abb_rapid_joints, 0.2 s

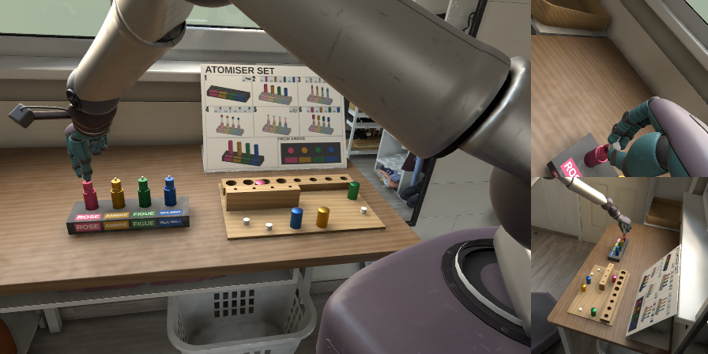R joints -42 64 -25 64 10 17 22, 702 321 114, 6 0 -100, 99 14 6, 4, tips 15 38 124, 24 56 125, 7 57 125, -10 43 56, -22 42 51. Torso joints 678. Camera -31 339 479, 76 -45 -47, -48 -87 7
MoveAbsJ [-41.9,64.1,-24.6,64.0,9.6,17.3,21.6], vmax, fine, tool0;
g_MoveTo 3.7;
Set_thumb [15.2,38.1,123.9];
Set_index [23.8,56.4,124.9];
Set_middle [6.8,57.3,125.1];
Set_ring [-9.9,42.7,56.3];
Set_little [-22.0,42.0,51.2];
Set_torso [677.8];

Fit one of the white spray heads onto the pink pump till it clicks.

MoveAbsJ [-43.6,64.7,-26.4,66.2,9.6,13.4,23.1], vmax, fine, tool0;
g_MoveTo 0.0;
Set_thumb [16.5,59.2,115.2];
Set_index [21.9,46.1,120.9];
Set_middle [5.9,46.5,120.1];
Set_ring [-9.9,42.7,56.1];
Set_little [-21.7,42.1,51.3];
